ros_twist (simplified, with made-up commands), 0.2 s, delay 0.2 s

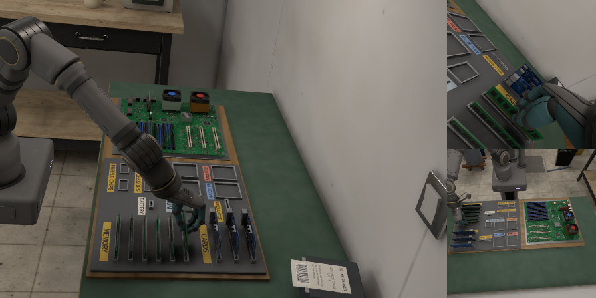R 511 -227 62, 0 0 -100, 100 0 0, 0, tips 13 32 104, 20 45 106, 5 45 105. Base. Camera 381 -1149 798, 17 85 -49, 98 -12 13

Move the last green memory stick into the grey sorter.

twist: {linear: {x: 0.001, y: 0.001, z: -0.017}, angular: {x: 0.02, y: -0.09, z: 0.00}}
gripper: {position: 0.000}
thumb: {thumb_x: 0.000, thumb_y: 0.000, thumb_z: 0.000}
index: {index_x: 0.000, index_y: 0.000, index_z: 0.000}
middle: {middle_x: 0.000, middle_y: 0.000, middle_z: 0.000}
cmd_vel: {linear: {x: 0.000, y: 0.000}, angular: {z: 0.00}}
